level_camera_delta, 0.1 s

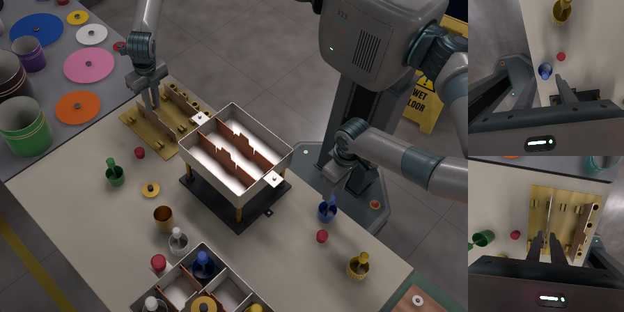R -262 1190 1029, -1 100 0, 71 1 70, 20. L 289 1157 683, 0 100 -1, -71 -1 -70, 50. Base. Camera 2111, 0 82 57, 100 -1 0

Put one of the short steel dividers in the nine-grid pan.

R500504500500499500500 L500500500500500500500 B500500500
